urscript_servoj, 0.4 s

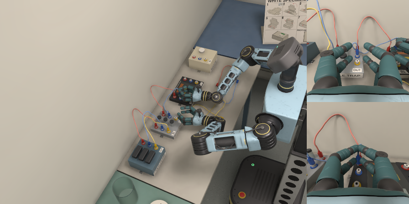R joints 63 29 -106 90 -38 -66 -151, 622 -75 93, 99 12 -2, 12 -99 0, 0, tips 19 -3 129, 19 6 130, -19 11 131, -19 -10 131. L joints 76 23 -126 105 -25 -93 -145, 548 77 103, 100 -1 -2, -1 -100 0, 25, tips 19 21 131, 19 -21 131, -19 -21 131, -19 21 131. Torso joints 684. Base. Camera -4 1067 1615, 38 -51 -77, -88 -45 -13
servoj([1.0962, 0.5012, -1.8502, 1.5670, -0.6661, -1.1601, -2.6323]) # right
rq_move(255) # right
set_thumb([0.019, -0.003, 0.129]) # right
set_index([0.019, 0.006, 0.130]) # right
set_middle([-0.019, 0.011, 0.131]) # right
set_ring([-0.019, -0.010, 0.131]) # right
servoj([1.3214, 0.4088, -2.1935, 1.8270, -0.4322, -1.6149, -2.5339]) # left
rq_move(198) # left
set_thumb([0.019, 0.021, 0.131]) # left
set_index([0.019, -0.021, 0.131]) # left
set_middle([-0.019, -0.021, 0.131]) # left
set_ring([-0.019, 0.021, 0.131]) # left
set_torso([0.684])
set_base([0.000, 0.000, 0.0000])

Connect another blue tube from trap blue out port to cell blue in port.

servoj([1.0679, 0.4809, -1.8636, 1.5046, -0.7183, -1.1484, -2.5765]) # right
set_thumb([0.019, 0.024, 0.109]) # right
set_index([0.019, -0.035, 0.093]) # right
set_middle([-0.019, -0.034, 0.093]) # right
set_ring([-0.019, 0.034, 0.093]) # right
rq_move(199) # left
set_index([0.019, -0.020, 0.131]) # left
set_middle([-0.019, -0.020, 0.131]) # left
set_base([0.000, 0.000, 0.0003])
